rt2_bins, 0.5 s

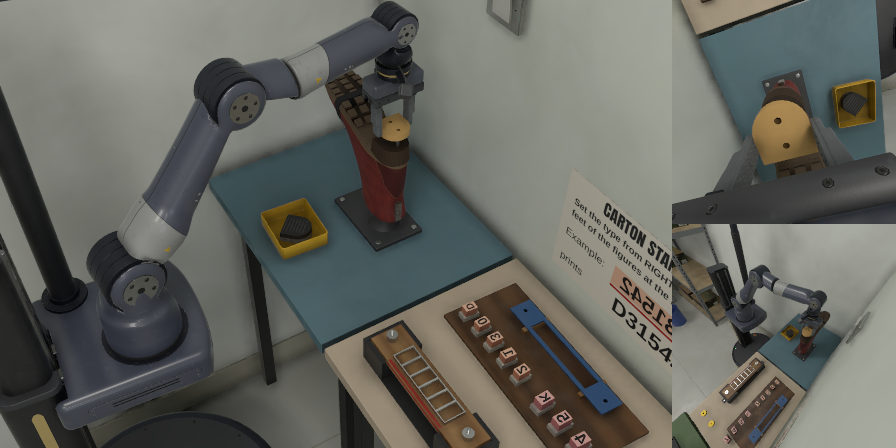R 637 94 305, 1 0 -100, -100 -8 -1, 59. Base. Camera 3 -1059 1342, 28 65 -71, 90 -43 -3

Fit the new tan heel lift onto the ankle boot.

0 127 128 123 128 128 126 140 128 128 128
